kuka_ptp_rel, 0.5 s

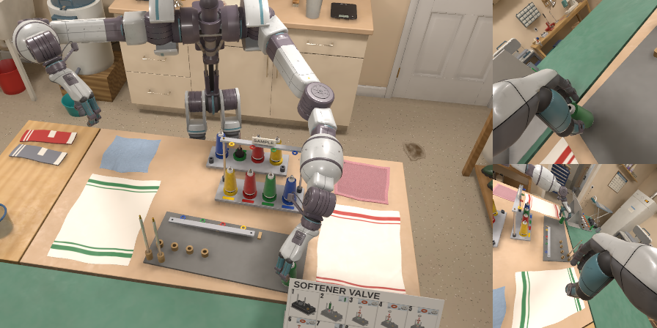R joints 104 90 -72 114 108 -73 -14, 519 -449 425, 1 0 -100, 77 64 1, 46, tips 22 25 153, 34 91 155, 9 91 155. L joints 87 22 -80 38 97 -50 -32, 971 187 97, 0 0 -100, -77 64 0, 52, tips 22 -22 153, 33 -94 154, 9 -95 154. Torso joints 550. Base. Camera 1786 -71 1372, -71 9 -69, 12 99 1

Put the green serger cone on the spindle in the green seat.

R: GRIP(46.2)
L: PTP_REL {A1 0.02, A2 0.08, A3 -0.03, A4 0.17, A5 -0.04, A6 0.02, A7 0.11}
L: GRIP(41.5)
L: SET_thumb({thumb_x 0.0, thumb_y -4.5, thumb_z 0.3})
L: SET_index({index_x 0.9, index_y 4.0, index_z 1.0})
L: SET_middle({middle_x 0.2, middle_y 4.4, middle_z -0.3})
